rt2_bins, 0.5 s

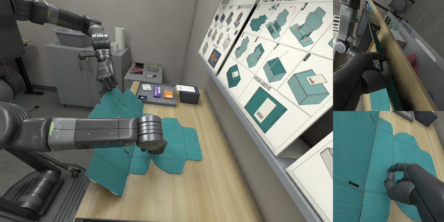R 578 -112 836, -13 -6 -99, 33 94 -10, 0, tips 33 78 94, 29 110 121, 5 40 64, -10 38 58, -22 37 54. L 392 124 954, 40 1 -92, -3 100 0, 0, tips 33 -78 95, 29 -111 121, 5 -41 64, -10 -37 58, -22 -37 55. Base. Camera 591 -503 1303, 7 83 -55, 99 0 13

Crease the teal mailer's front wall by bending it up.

0 128 128 128 128 128 128 255 128 128 128 127 127 128 128 128 128 128 128 128 128 128 128 85 130 84 128 106 136 255 128 128 128 128 128 128 128 128 128 128 128 128 128 128 128 128 128 128
